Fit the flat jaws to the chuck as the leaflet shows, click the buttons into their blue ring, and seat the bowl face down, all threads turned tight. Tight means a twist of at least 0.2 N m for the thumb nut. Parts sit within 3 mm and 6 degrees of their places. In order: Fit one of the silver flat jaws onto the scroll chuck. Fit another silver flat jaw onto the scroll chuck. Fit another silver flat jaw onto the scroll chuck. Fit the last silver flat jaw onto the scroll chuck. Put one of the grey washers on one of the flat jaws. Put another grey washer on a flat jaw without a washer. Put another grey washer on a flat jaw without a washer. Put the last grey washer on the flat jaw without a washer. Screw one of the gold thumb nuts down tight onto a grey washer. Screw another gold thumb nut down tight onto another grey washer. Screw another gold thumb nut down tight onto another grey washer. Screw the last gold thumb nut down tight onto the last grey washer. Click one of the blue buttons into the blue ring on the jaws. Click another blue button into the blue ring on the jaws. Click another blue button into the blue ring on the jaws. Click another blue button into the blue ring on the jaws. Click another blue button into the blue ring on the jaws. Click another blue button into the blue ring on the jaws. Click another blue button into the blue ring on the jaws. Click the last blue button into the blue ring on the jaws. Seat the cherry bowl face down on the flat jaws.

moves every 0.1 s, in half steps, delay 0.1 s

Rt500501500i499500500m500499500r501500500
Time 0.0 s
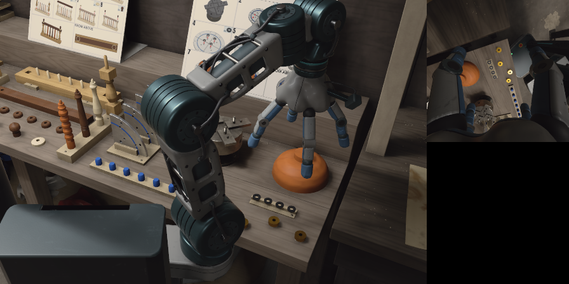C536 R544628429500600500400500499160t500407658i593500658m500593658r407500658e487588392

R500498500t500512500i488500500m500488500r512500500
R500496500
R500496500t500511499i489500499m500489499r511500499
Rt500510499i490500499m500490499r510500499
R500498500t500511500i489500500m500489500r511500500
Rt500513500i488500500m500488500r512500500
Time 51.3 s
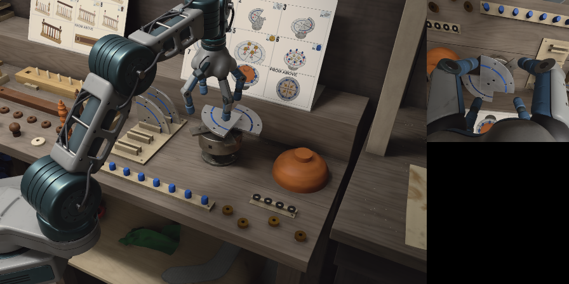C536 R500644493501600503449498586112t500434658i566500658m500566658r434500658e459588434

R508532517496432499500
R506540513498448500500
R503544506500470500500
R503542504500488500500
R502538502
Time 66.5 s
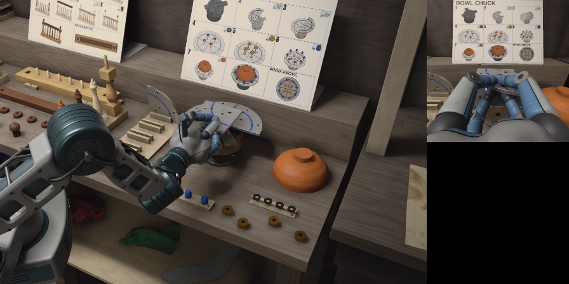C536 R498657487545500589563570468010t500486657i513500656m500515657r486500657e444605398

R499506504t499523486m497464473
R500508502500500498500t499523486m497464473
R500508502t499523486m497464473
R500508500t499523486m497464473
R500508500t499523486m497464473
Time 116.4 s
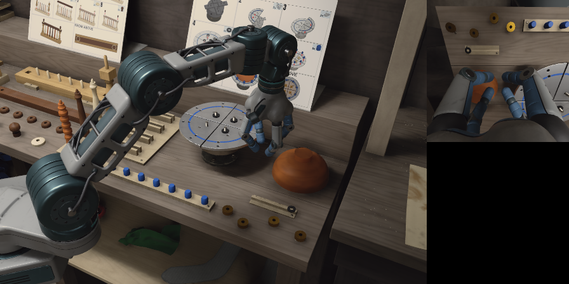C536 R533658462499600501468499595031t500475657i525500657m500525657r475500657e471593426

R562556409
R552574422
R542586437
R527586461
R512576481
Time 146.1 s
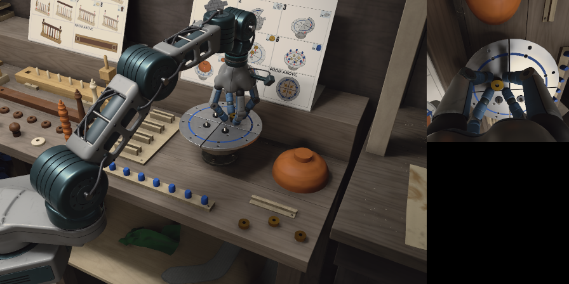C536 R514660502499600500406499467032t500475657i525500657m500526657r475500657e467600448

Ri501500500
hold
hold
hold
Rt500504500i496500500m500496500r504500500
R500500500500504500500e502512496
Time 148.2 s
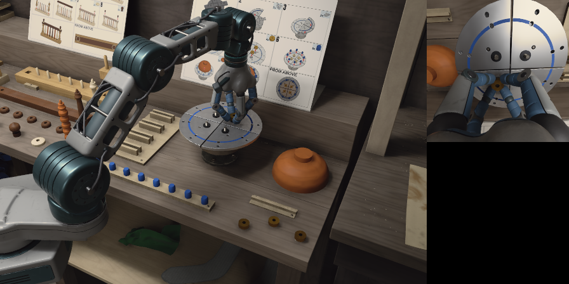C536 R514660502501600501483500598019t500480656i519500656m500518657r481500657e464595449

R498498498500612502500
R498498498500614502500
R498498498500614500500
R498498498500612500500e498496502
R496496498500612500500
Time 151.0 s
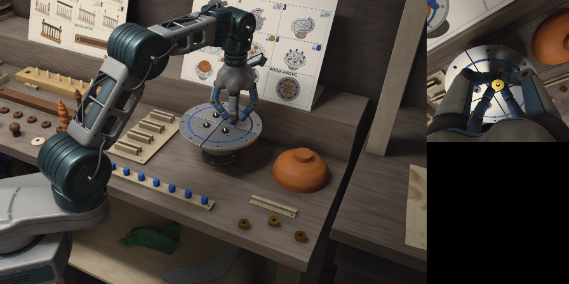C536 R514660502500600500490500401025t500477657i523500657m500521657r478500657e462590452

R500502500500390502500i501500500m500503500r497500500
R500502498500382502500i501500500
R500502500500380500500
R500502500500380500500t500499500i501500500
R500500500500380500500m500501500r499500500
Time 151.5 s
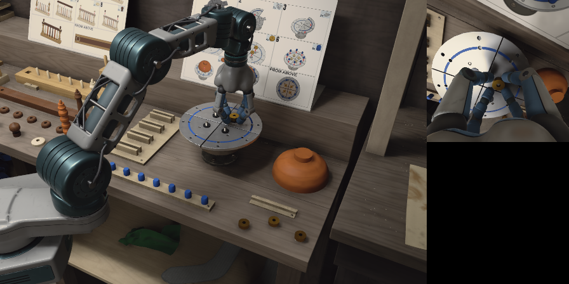C536 R514660502500600500574500433029t500476657i524500657m500524657r475500657e463592451

R500500500500380500500i501500500m500501500
R500500500500380500500t500499500i501500500e505512495
R500498500500380500500
R500500500500380500500
R500500500500380500500
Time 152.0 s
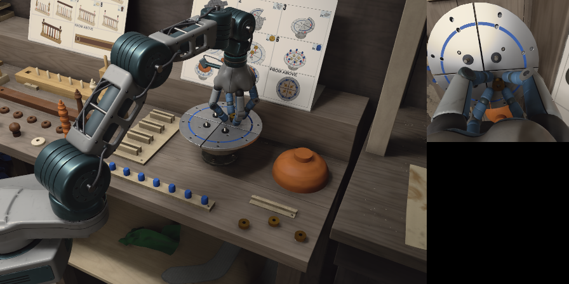C536 R514660502501600500594499534032t500475657i526500657m500525657r474500657e464594449

R500500500500380500500
R500500498498382500500
R500500500498380500500
R500500502500380500500e506510499
R500500500500380500500
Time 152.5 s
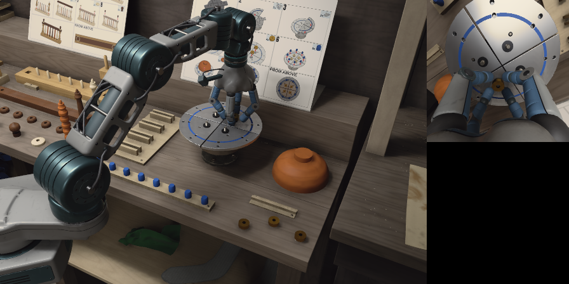C536 R514660502500600500514500599032t500474657i526500657m500525657r474500657e464595449

R500500498500380500500
R498498502500380500500
R500500500500380500500
R502500498500380500500
R500500500500380500500
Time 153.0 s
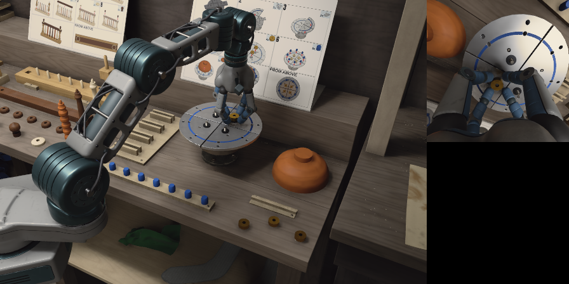C536 R514660502500600500419500558032t500474657i526500657m500525657r474500657e465597448

R500500502500380500500
R500500500500390498500e500512498
R500500498500430498500
R498500500500472500500
hold
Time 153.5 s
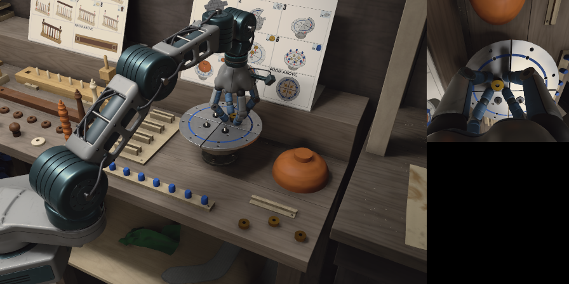C536 R514660502500600500405500468032t500474657i526500657m500525657r474500657e466600448

hold
hold
R500498500500502500500t500503500i495500500m500496500r505500500
R502500500500504500500
R502500500500504500500t500503500i495500500m500496500
R500500500500504500500t500504500i495500500m500496500r505500500
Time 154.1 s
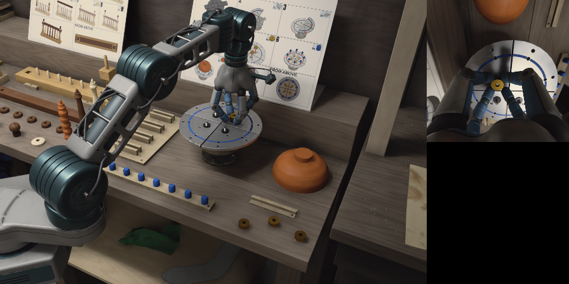C536 R514660502500600500406500467028t500476657i523500657m500523657r477500657e466600448

R500500500500504500500t500499501i500500499m500496501r500500499
R500500500500512500500i500500499m500498500r500500499
R500500500500542500500t500506497i489500495m500491495r511500495
R500500500500576500500t500513493i479500490m500482489r520500490
R500500498500598500500t500513494i478500490m500481489r521500490
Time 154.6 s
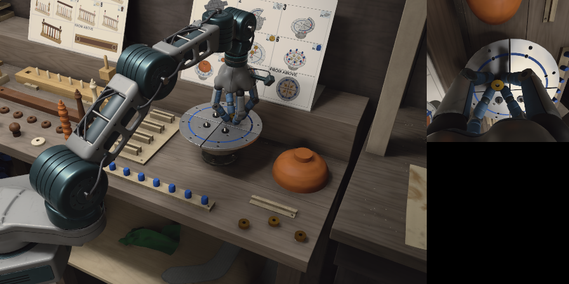C536 R514660502500600500402500481024t500477657i521500657m500520658r479500657e466599448

R500498498500606500500t500513494i477500488m500479488r522500488
R500498500500608500500t500514493i476500486m500477487r525500486
R500498498500610500500t500515492i475500485m500476486r526500485
R500498498500610500500
R500498498500610500500t500514493e498494502
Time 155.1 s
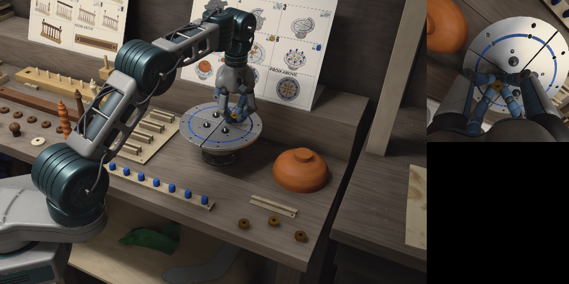C536 R514661502500600500426500568019t500480656i519500657m500518656r481500656e465597449

R498498498500610500500
R498498498500610500500
R498498498500610500500
R498498498500610500500e500502500
R498498498500608500500
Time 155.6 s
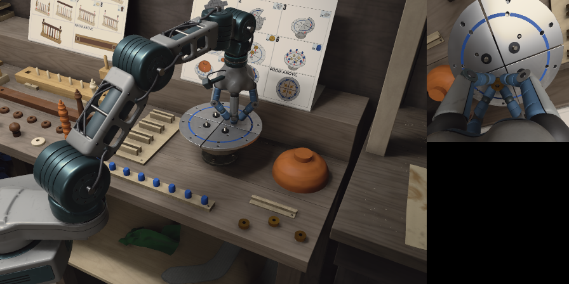C536 R514661502501600500517500599019t500480656i519500657m500518656r481500656e464595449

R498498498500608502500
R498498498500610502500
R496498498500610500500
R496496498500610500500
R496496498500608500500i474501485r526501485
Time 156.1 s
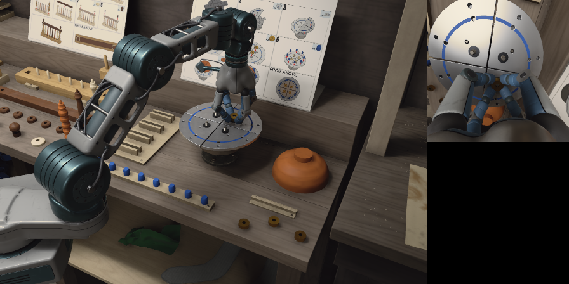C536 R514661502500600500592500540019t500480656i519500657m500518656r481500656e464594450

R496498498500608500500
R496496498500606500500
R496496499500582502500
R496496499500556500500
R496496499500544500500i473501484m500477487r526501485
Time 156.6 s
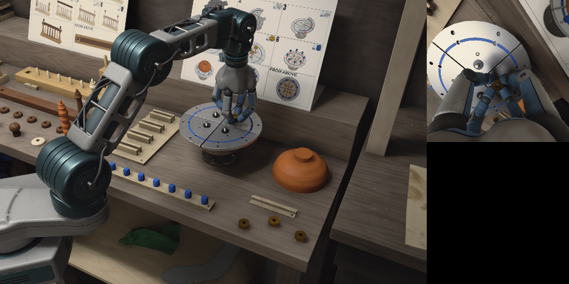C536 R514661502500600500588500452019t500480656i519500657m500518656r481500656e464593450

R496496499500542500500
R496496499500540500500
R496496499500540500500
R496496499500540500500i473501484r526501485
R498496500500538500500t500513494i473501484r526501485
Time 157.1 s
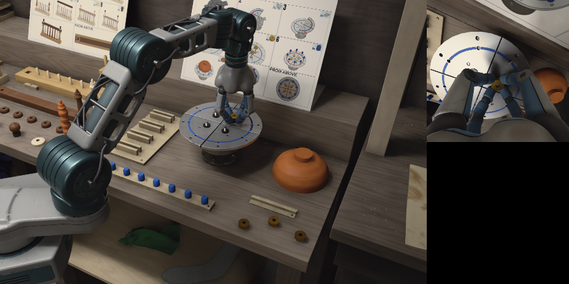C536 R514661502500600500563500422019t500480656i519500657m500518656r481500656e463592451

R498496500500524500500i473501484r526501485
Ri473501484r526501485
Ri473501483r526501484
Ri473501483r526501484
Ri473501483r526502484
R498496502500522500500i473502483r526502484e501506496
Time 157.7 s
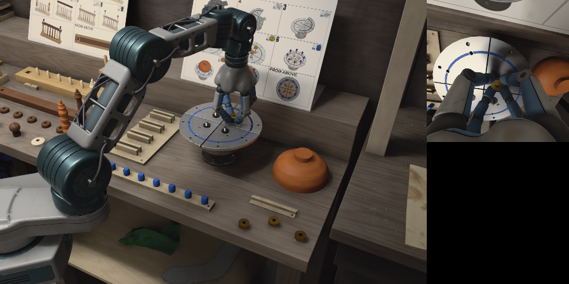C536 R514661502500600500548500412019t500480656i519500657m500518656r481500656e463591451

R498496502500562500500i473502483r526502484
R498496500500578500500i473502483r526502484
R498496502500566500500i473502483r526502484
R498496500500550500500i473502483m500478487r526502484
R498496500500546500500i473502483r526502484
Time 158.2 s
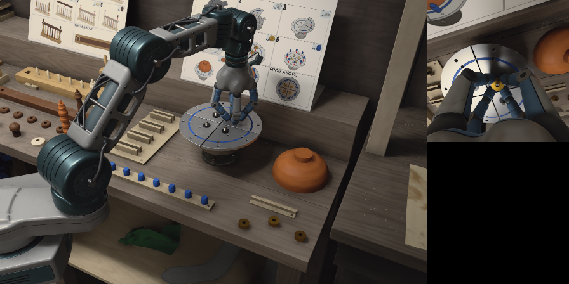C536 R514661502500600499501499400019t500480656i519500657m500518656r481500656e463591451

R498496500500536500500i473502483r526502484
Ri473502483r526502484
Ri473502483r526502484
Ri473502483r526502484
Ri473502483r526502484
Rt500510496i479502488m500483491r520502489
Rt500503499i493501497m500494498r507501497
Rt500499500i501500500m500501500r499500500
Rt500497500i503500500m500503500r497500500
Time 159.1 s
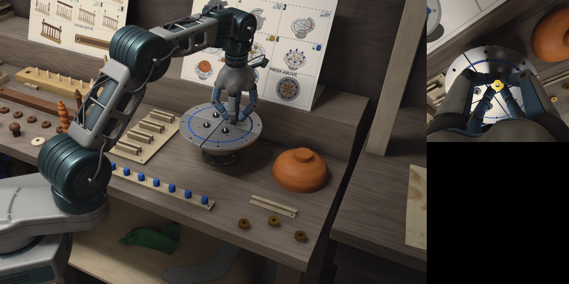C536 R514661502500600499482499402020t500480656i519500657m500518657r481500656e463591451

Rt500495500i504500500m500505500r495500500
Rt500492500i508500499m500509499r491500500
R500500500t500494501i508500500m500508501r493500501
Ri505500500
Rm500502501
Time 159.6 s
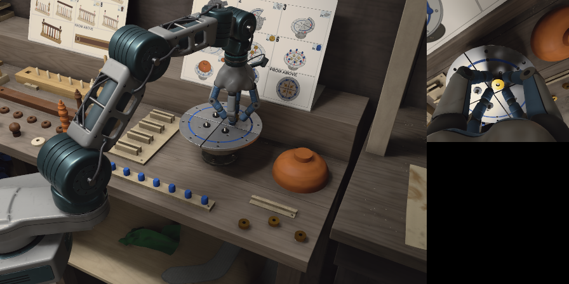C536 R514660502500600500482500402037t500471657i527500657m500527657r473500657e463591451

Rm500501500r499500500
R500496500
R500480498502500498500
R499462494502496498500
R500458470505474495500
R503466446507450489500
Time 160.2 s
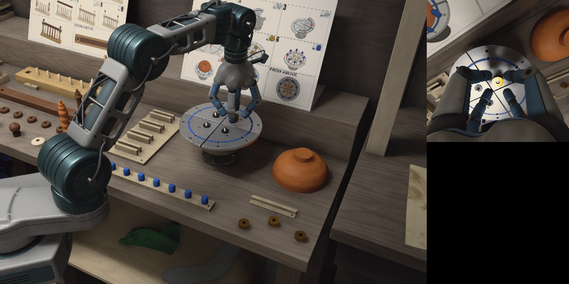C536 R514656502501600501483501401040t500471657i529500657m500529657r471500657e462590450

R504480422503432490500
R503492412497420496500
R503506412492416501500
R505512410492414503500
R506516408493414505500
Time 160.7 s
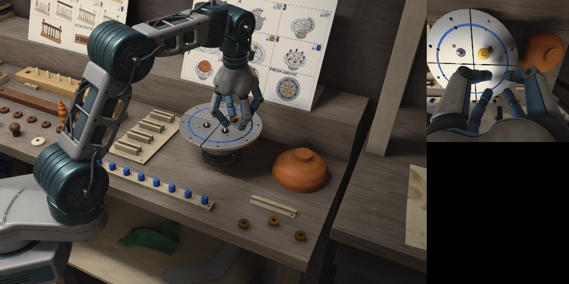C536 R515652483505600503542501409040t500471657i529500657m500529657r471500657e457582434

R506520408493414505500
R506524408495416505500e501500446
R503528410498416504500e497500443
R504534408498414502500e493500443
R504538408498414500500
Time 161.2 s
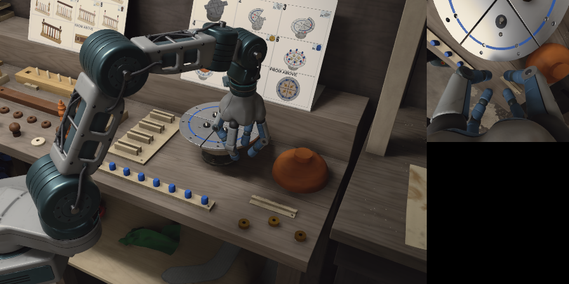C536 R516658459500600500594500465040t500471657i529500657m500529657r471500657e457581419

R506546408500414500500
R505554410500416500500
R504568420500424500500
R502578434500438500500
R501576458500460500500
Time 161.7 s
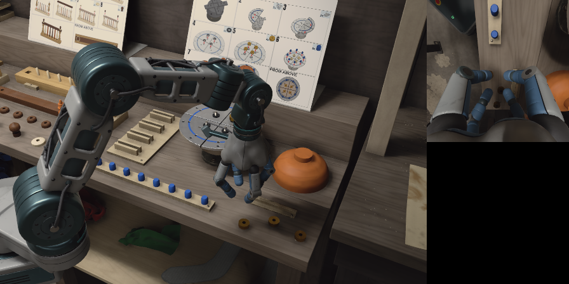C536 R518672436500600500592500538040t500471657i529500657m500529657r471500657e456582406

R501566480498482500500
R499554496
R498542500
R500524500
hold
